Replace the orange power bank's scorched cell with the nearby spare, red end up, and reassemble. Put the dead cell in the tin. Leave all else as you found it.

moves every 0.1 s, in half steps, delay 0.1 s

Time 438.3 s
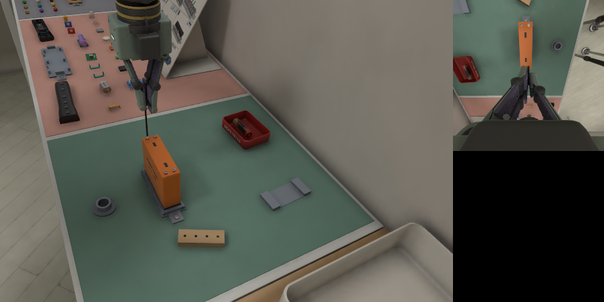C542 R471588378500600499411499454002e385537402

hold
hold
R500502500500512500500
R499502498500528500500
R497502499500564500500e504532513
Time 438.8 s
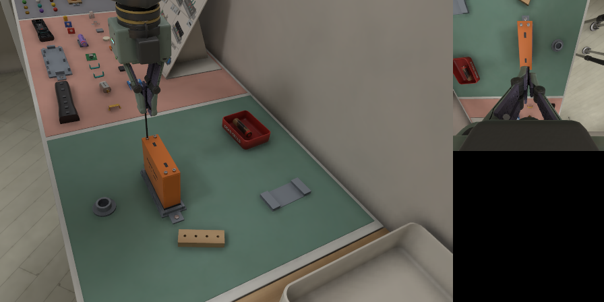C542 R471589378500600500410500457002e385538402

R495502498500598500500
R494502501500614500500
R494502501500618500500e501530511
R495502503498618501500e498516505
R495502503500618500500e494504501
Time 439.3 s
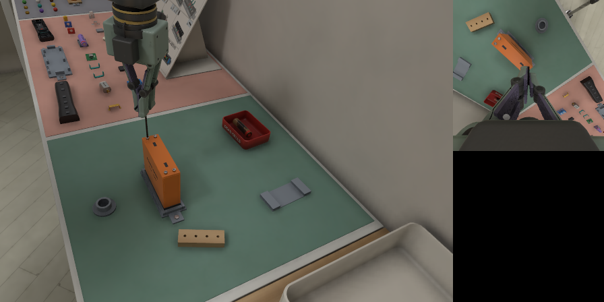C542 R470589378499600500408499539002e386547406

R495502504500618500500e492504502
R496502506500618500500e490494498
R499502507498618501500e495506503
R499502507500616500500e496500500
R501502506500618500500e499508503
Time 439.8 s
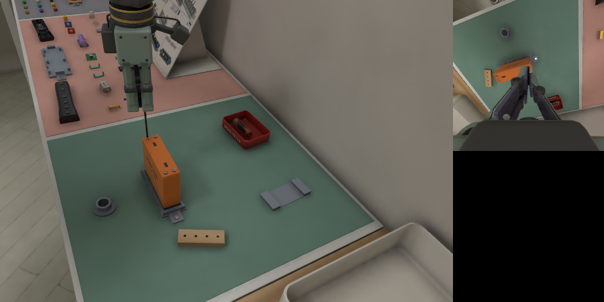C542 R469589380499600501492499600002e385547406

R503502505500618500500e497498499
R505502506498616501500e501504502
R506502504498616501500e500498500
R508502503499616498500e503504501
R507502501499618498500e501494497
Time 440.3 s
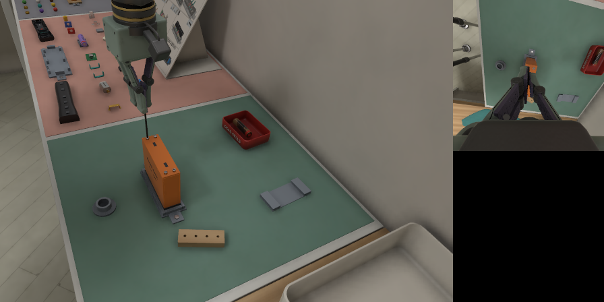C542 R469589381500600501585500553002e385547406

R509502500500618500500
R508502498500620500500e507504501
R507502497498616501500e504500500
R506502495497616499500e504496498
R506502495500618500500e505504502
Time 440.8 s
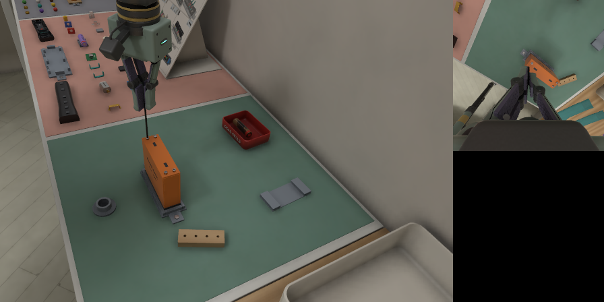C542 R471589382500600500586500449002e386547406

R504502494500616500500e512520506
R503502492500616500500
R501502493498610501500e505508502
R500502496498568501500
Re495492498
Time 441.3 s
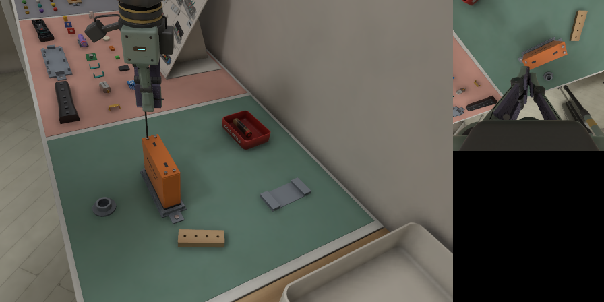C542 R472589380500600500496500400002e389550407

R500502500500504500500
hold
R500500500500498500500
R500494500500486500500
R500488500500468500500
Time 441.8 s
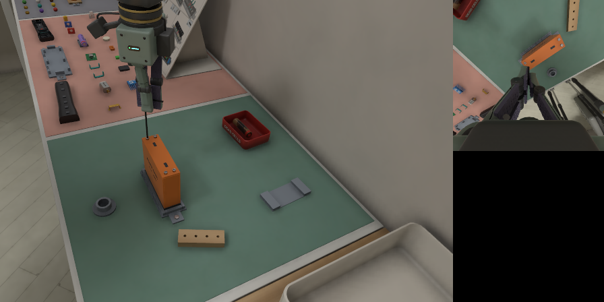C542 R472589380500600500486500401002e388549406

R499486503500434500500
R498488505501400497500
R496488506501388497500e480448481
R495488504500382500500e487454482
R495494504500382500500e494480492
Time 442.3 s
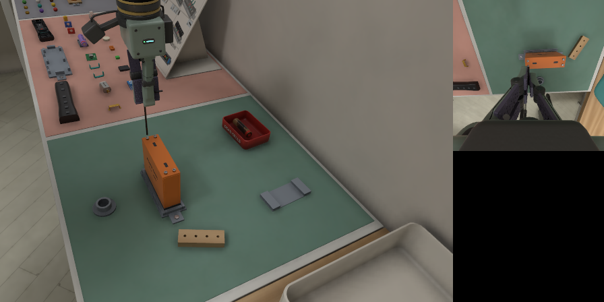C542 R472586381501600501551500414002e385540403

R495498504500384500500e494492496
R495500503500382500500e495496498
R494500501500384500500e496502502
R495500498500384500500e496498500
R495500498500384500500e498502501
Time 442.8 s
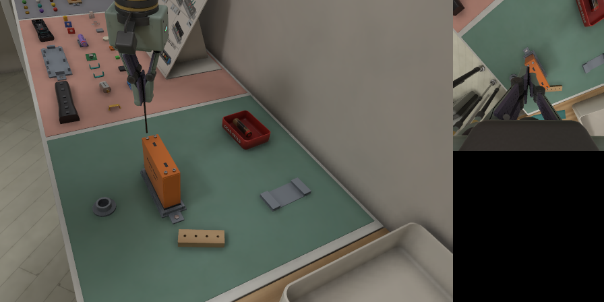C542 R470585381500600501600500506002e384537402

R495500498500382500500e497498499
R496500495500382500500e498502501
R496500495500384500500e498502501
R497500495500382500500e497500499
R499500494500382500500e500500500
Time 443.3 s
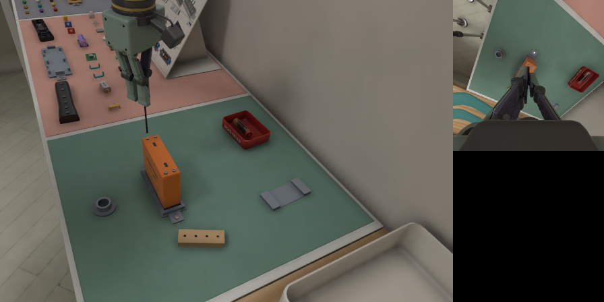C542 R469585380499600501542500591002e383537402

R501500493500382500500e499496498
R502500495500382500500e501502502
R502500495500382500500e500500500
R505500496500384500500e504500500
R505500496500384500500e506508504
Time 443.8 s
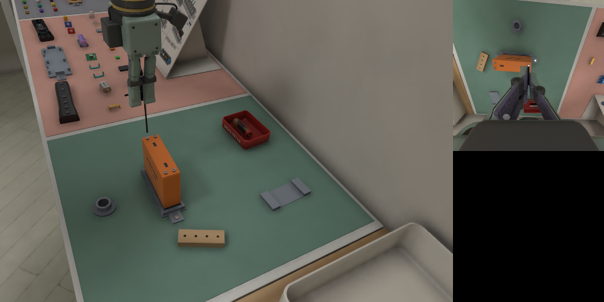C542 R469585379499600499439500579002e383537402

R505500497500384500500e503502501
R506500499500382500500e503502501
R506500499500382500500e503500501
R506500499500392500500e503500501
R503500501500430500500
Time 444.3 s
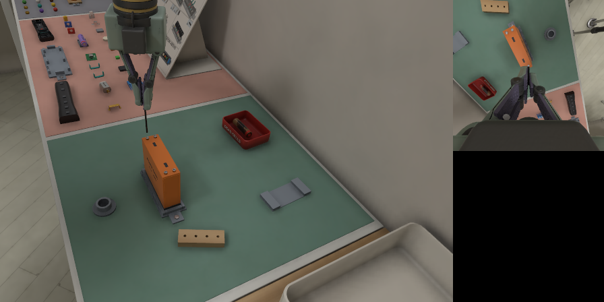C542 R471585378500600499401500483002e384538402

R501500502500474500500
hold
R500500500500500500500
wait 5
R500506500
R499512503497500499500
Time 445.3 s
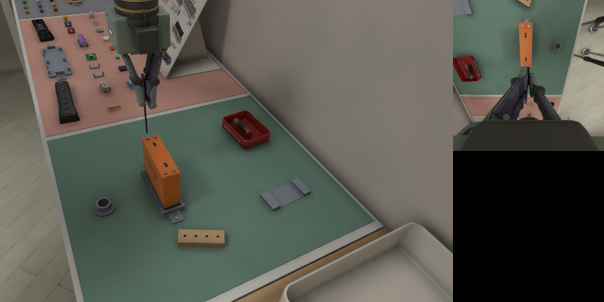C542 R471585378501600499411500454002e384537402

R499514503
R498514501
R500512500
R502510499
hold
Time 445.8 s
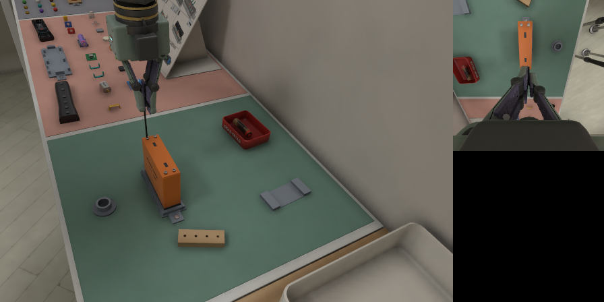C542 R471589379501600498411500454002e383539403

R500502500
hold
hold
R500502500500512500500
R499502498500528500500
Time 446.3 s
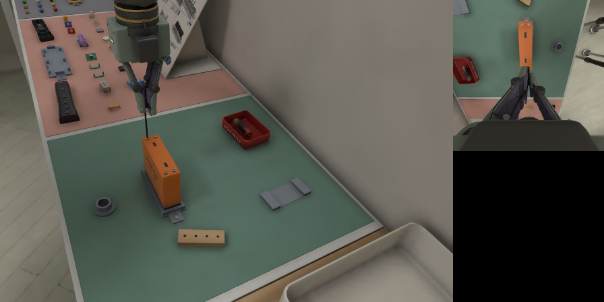C542 R471589379501600498411500454002e384539403

R497502499500564500500e508532512
R496502500500600500500
R496502500500616500500
R496502500500618500500e507518505
R496502502500616500500e504508503
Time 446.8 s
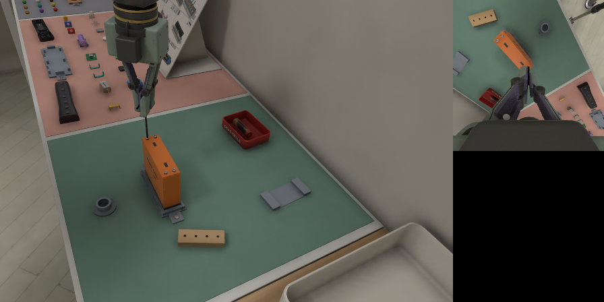C542 R470589379499600498404500529002e386547406

R495502504498620501500e497496499
R497502504498618501500e500500500
R498502505500620500500e497496499
R500502504500618500500e497494499
R500502504500620500500e497496499
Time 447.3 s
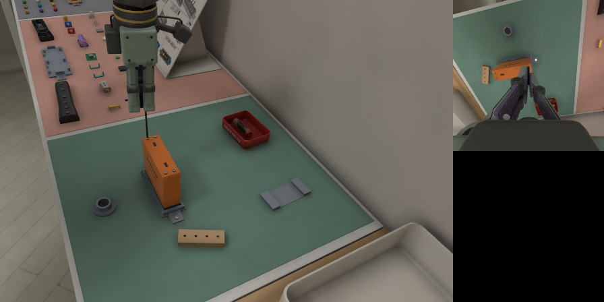C542 R469589380497600500482500598002e386547406

R502502504500620500500e497498499
R503502505500618500500e498504501
R504502505498618501500e502512504
R505502502498618501500e499506503
R505502502500618500500e501504502
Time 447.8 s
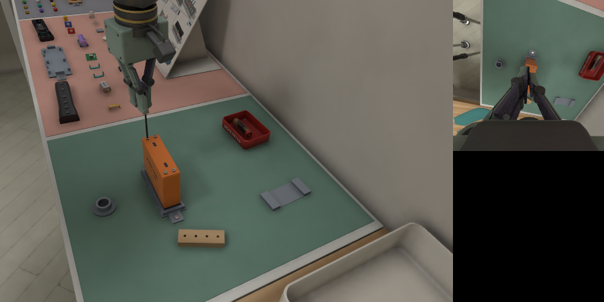C542 R470589381498600502580500560002e386547406

R506502499499620498500e496498500
R506502499499620498500
R505502497500620500500e498504501
R505502497498618501500e503506501
R505502496498616501500e497496499
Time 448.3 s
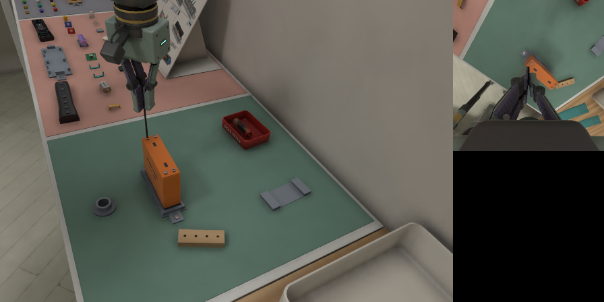C542 R471589381501600503589500455002e386548406

R505502496500618500500e501506502
R502502495500610500500
R503502496500570500500
hold
hold
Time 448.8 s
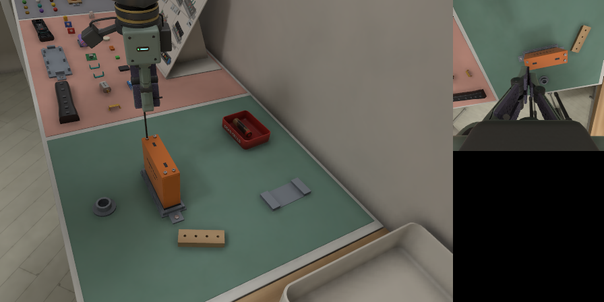C542 R472589380502600501525500403002e387551407

hold
R500502500498478501500
R501502502499458503500
R504502505496466506500
R509502505494486512500
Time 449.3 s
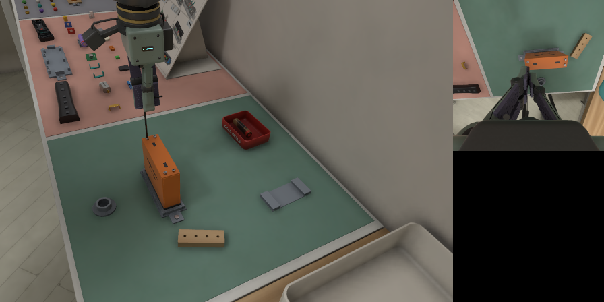C542 R472589380501600501542500409002e387549406

R511502504493498512500
R508502503494500512530
R505502502496500506500
hold
hold
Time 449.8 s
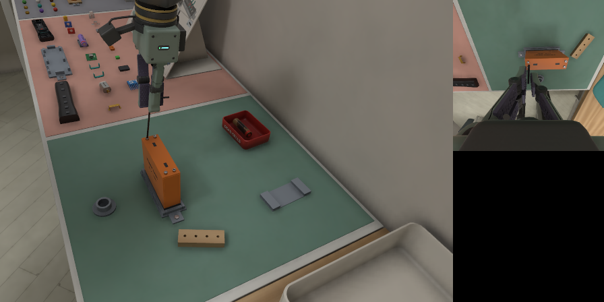C542 R474590381491600496544500410011e394549406

hold
hold
hold
hold
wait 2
R503480501
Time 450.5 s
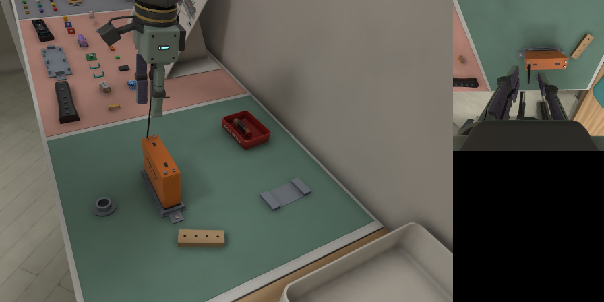C542 R474590381492600496544500410036e393549406

R503462501
R504452503500498500500
R501454506496496502500e505474491
R492470515480482510500e496474491
R484486526462466518500e489488496
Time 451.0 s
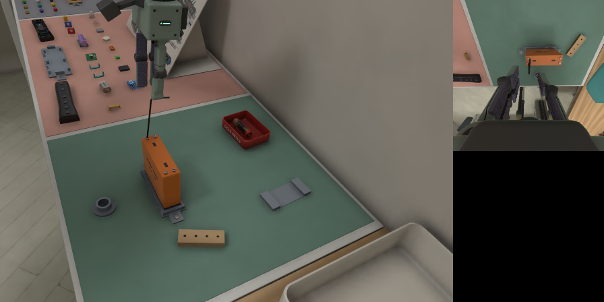C542 R474580382491599493546498411036e395544404

R478502533445450524500e491522509
R477512531433442528500e485536514
R479520526432440529500e478540515
R482522522432438530500e470556517
R485526519432438530500e462572518
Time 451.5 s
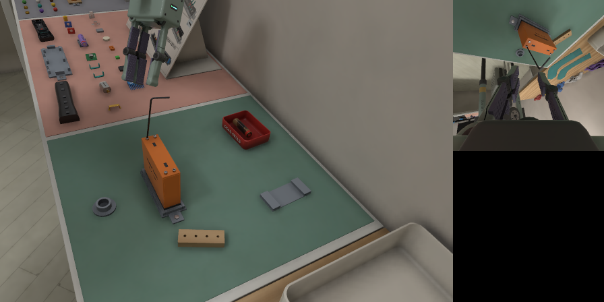C542 R469582390488576436585475454036e391549406

R488530517430438529500
R490532511430438529500
R493534508432440529500
R499540498435442527500
R505544491441448526500
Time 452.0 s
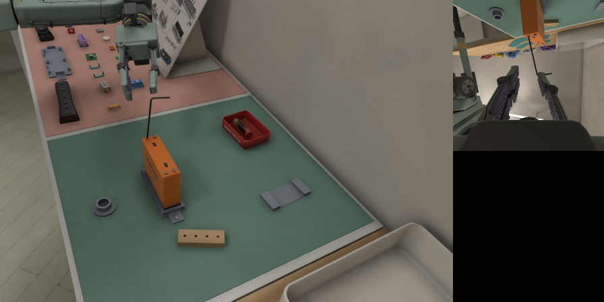C542 R466591393523522405597494522036e375571409

R506536486459464517500
R507526483478478509500
R506514488491490504500
R502506495
hold
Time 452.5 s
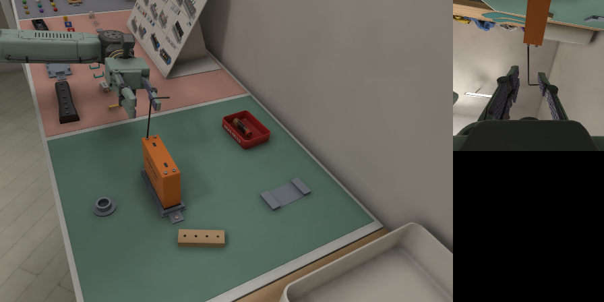C542 R468598390544500410589514544036e360586405

hold
R500498500500500500500
hold
R500500500
hold
R501500497500500500483
R504500489500502500500
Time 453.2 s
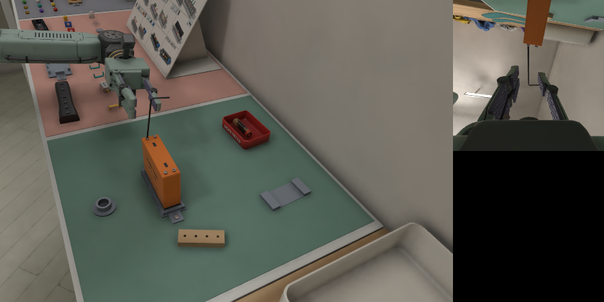C542 R468598390544500410589514544036e360586405

R508500480502504499500
R511500477
R511500477500502500500
R508500480
R507500483
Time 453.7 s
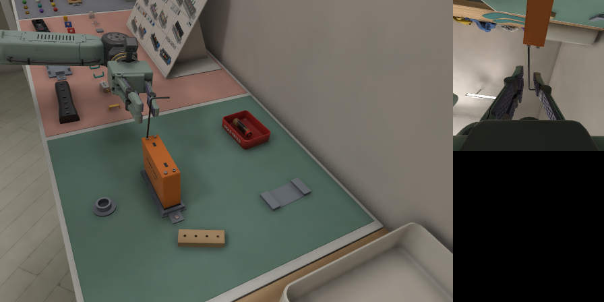C542 R470598385542500409590513542019e361587406

R505500491
hold
hold
R500500500500500500481
hold
hold
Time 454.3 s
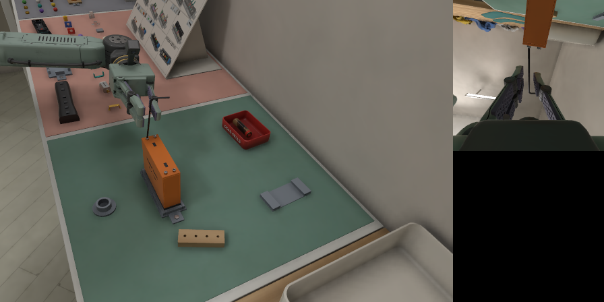C542 R471598383542500409590514542018e361587406

hold
hold
hold
hold
hold
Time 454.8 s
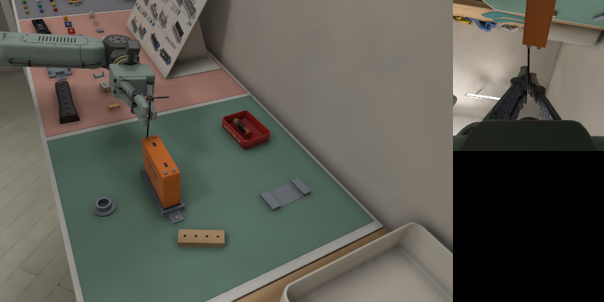C542 R471598383542500409590514542002e361587406

hold
hold
R500492500
R503482501
R505470502504504500500e512470507
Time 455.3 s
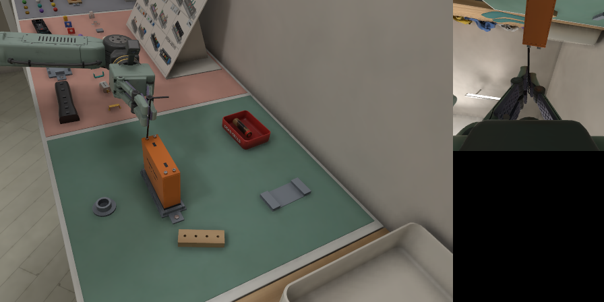C542 R471597383542500409590514542002e361587406

R512464501510510502500
R533474495524526508500
R557488490539544512500
R582508485554556512500
R598520482565564506500e718418477
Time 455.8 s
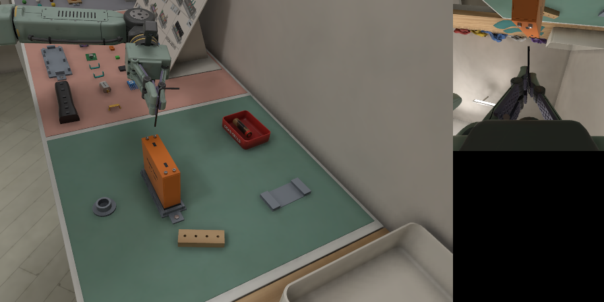C542 R477591383524518405596512527002e378574409

R606532480568566498500e723426446
R610540480569566491500e709440417
R611546482569566482500
R609548483565566473500
R612552484560566464500
